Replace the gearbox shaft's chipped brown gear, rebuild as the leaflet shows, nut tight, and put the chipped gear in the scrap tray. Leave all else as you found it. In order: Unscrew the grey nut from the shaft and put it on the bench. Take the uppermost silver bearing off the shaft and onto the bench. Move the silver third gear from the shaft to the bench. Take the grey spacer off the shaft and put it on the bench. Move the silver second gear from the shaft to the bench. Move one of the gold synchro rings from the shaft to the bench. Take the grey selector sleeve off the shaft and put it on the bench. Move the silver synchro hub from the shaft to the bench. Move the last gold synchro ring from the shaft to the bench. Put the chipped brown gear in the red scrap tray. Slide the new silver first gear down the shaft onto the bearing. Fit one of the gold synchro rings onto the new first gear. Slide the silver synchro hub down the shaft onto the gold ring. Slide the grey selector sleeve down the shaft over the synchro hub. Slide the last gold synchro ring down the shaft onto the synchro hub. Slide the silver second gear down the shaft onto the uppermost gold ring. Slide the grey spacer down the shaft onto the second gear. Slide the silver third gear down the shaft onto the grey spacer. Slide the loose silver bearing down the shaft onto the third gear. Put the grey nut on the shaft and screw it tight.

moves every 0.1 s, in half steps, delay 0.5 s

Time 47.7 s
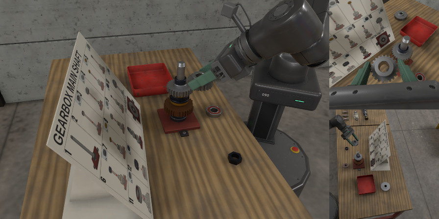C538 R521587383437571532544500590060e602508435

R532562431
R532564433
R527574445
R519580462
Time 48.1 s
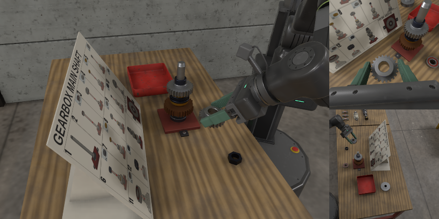C538 R528602367437571532545500590060e602519421

R509572480
R503558493
R501538502
R502522503
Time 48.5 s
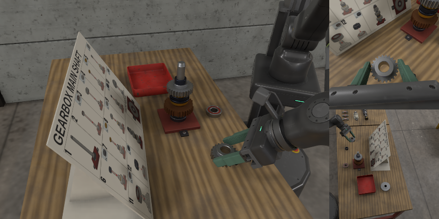C538 R535617352437570532545500590060e604533408

R501506502
R501500502
hold
hold
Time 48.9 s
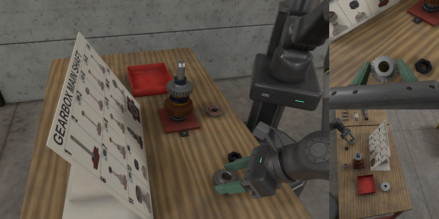C538 R536631350437571532544500590060e603541402

R499500503500500500519
hold
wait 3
R501498502
R501482502
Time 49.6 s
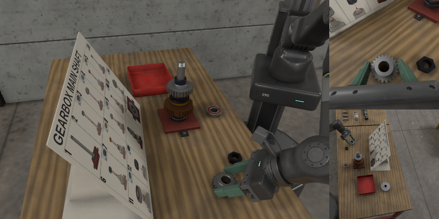C538 R536632350437571531544500590060e603542402

R501456502
R501432506
R501414516
R498416539500500500472
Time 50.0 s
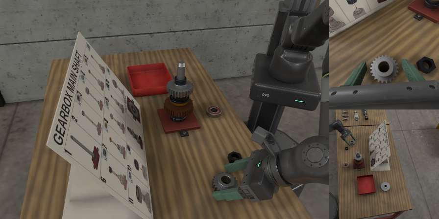C538 R536633350437571531544500590079e603542402

R495432567
R493446584
R496454592
R494456593
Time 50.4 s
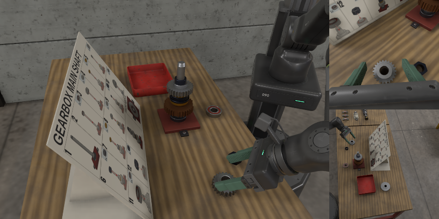C538 R536619351437571531544500590079e604534407

R494456593
R495458595
R493458594
R483462590
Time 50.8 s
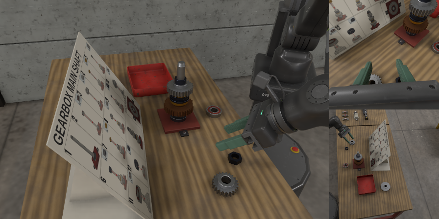C538 R535607368436571531544500590051e605518421

R464474586
R442490574
R424504556
R423512543
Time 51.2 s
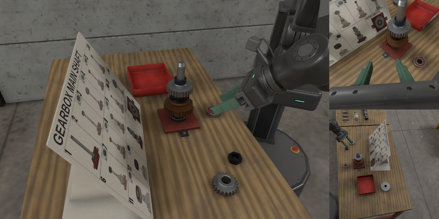C538 R533597388436571531544500590051e607505437

R432512535
R452508525
R470506516
R486502508
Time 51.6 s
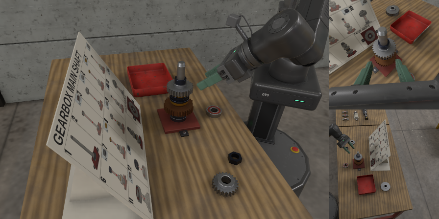C538 R522595404437571531544500590051e602501446

hold
R501498502
R502498503500500500460
R502498503500500500460
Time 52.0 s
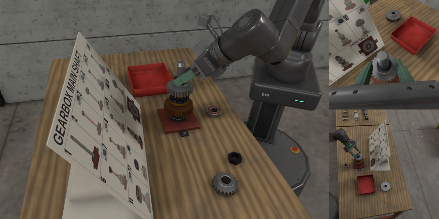C538 R510598410437571531544500590051e596502447

R501498502500500500460
hold
R501498502500500500460
R503498501498500501468
hold
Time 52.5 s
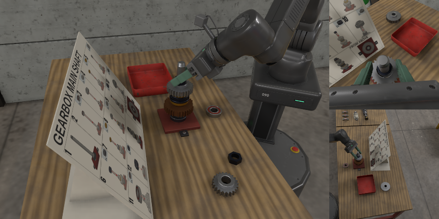C538 R509598411437571531544500590051e596503447

R504498502500500500500
hold
R501498502
hold
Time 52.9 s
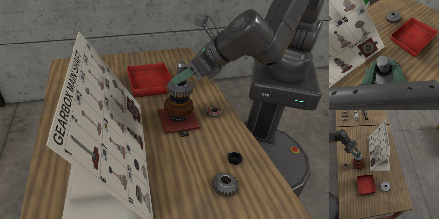C538 R509598411437571531544500590031e596503447

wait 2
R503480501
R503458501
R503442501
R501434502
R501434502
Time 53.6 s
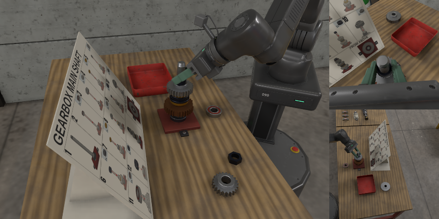C538 R509598411437571531544500590031e596503447

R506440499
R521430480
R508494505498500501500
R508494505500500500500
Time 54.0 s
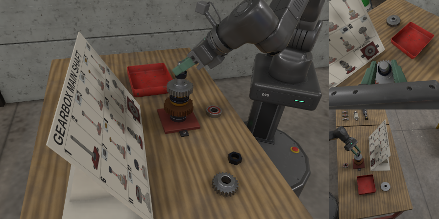C538 R509586410437571531544500590026e599500451

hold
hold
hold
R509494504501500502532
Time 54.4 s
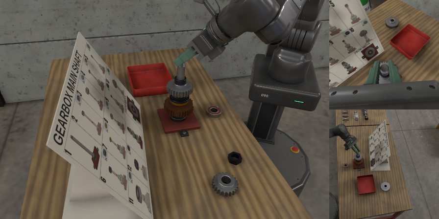C538 R509584411439573532545498589019e600499453

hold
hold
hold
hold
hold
